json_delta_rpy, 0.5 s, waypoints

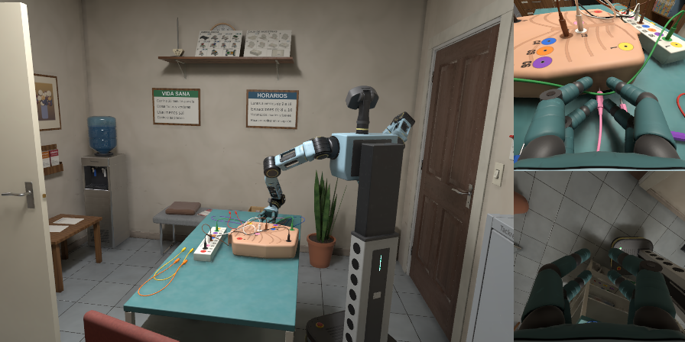R 373 -321 191, -2 -10 -99, -100 0 2, 24, tips 18 -20 131, 19 20 131, -19 20 131, -19 -20 131. L 265 444 52, -61 66 -44, 74 68 -1, 18, tips 19 17 131, 19 -17 131, -19 -10 130, -19 13 131. Base. Camera -1342 1139 693, 91 -36 -19, -37 -93 2

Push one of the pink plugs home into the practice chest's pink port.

{"right": {"position": {"x": -0.8, "y": 0.4, "z": 0.4}, "index": {"index_x": 0.0, "index_y": -0.2, "index_z": -0.3}, "middle": {"middle_x": 0.0, "middle_y": 0.3, "middle_z": -0.2}, "ring": {"ring_x": 0.0, "ring_y": 0.1, "ring_z": 0.1}}, "left": {"position": {"x": -30.8, "y": 25.8, "z": 120.4}, "rotation": {"roll": -20.9, "pitch": -8.5, "yaw": 0.7}, "thumb": {"thumb_x": 0.0, "thumb_y": 0.1, "thumb_z": 0.0}, "index": {"index_x": 0.0, "index_y": -0.1, "index_z": 0.0}, "middle": {"middle_x": 0.0, "middle_y": 15.1, "middle_z": -7.7}, "ring": {"ring_x": -1.0, "ring_y": -16.0, "ring_z": -7.0}}, "base": {"forward": -0.2, "left": 0.0, "turn_left": 0.0}}
